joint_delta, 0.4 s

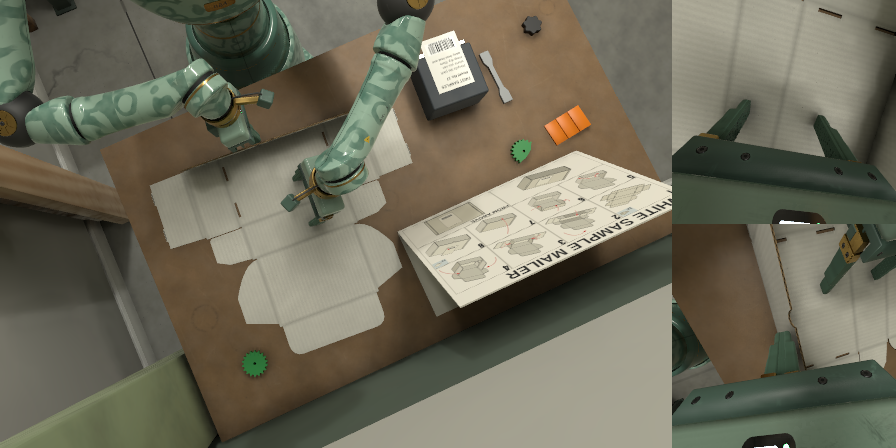R joints 65 27 -86 114 78 -93 25, 392 -27 66, 21 22 -95, 98 -3 21, 0. L joints 68 14 -81 60 103 -76 -27, 539 31 17, 0 -36 -93, -100 -1 0, 89. Torso joints 392. Base. Camera 695 32 1051, -8 4 -100, 34 94 1

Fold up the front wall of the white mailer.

R464614449641407471561501 L490489498476497505483501 T499 B500500500
